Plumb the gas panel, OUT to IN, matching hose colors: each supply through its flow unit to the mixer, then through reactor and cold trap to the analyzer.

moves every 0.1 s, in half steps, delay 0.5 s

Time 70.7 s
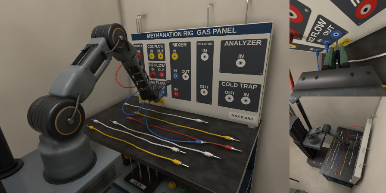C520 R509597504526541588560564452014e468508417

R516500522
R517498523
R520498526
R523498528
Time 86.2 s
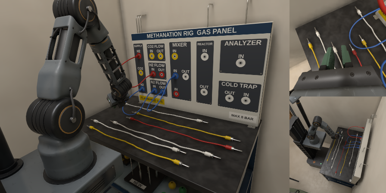C520 R449594469464566566583490555022e450486399

R463526484502484510500
R482514490
R495504496
hold
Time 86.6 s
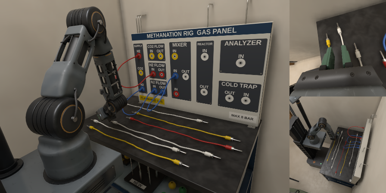C520 R431607461441558557568498573022e452495411

hold
R477508517
R455516533500498500500
R454526534
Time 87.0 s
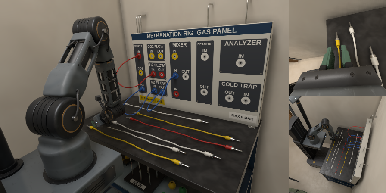C520 R424612458433553552561500579022e453501418

R466532526
R480532517
R489528509
R496516502
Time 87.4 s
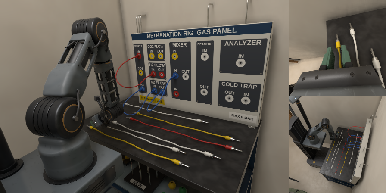C520 R420613461433553552561500579022e451502420

hold
hold
R500504500498500499478
hold
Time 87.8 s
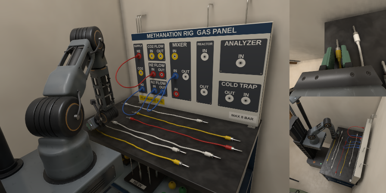C520 R414619466432553551560500580022e445508426

hold
hold
R502504501501500498500
hold
hold
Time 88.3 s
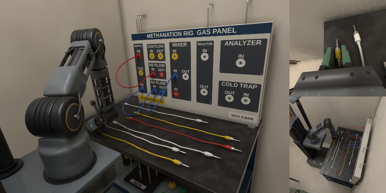C520 R414620466432553551560500580022e445510427

hold
R503484505500502497500
R505464512498504493500
R511450530496508489500
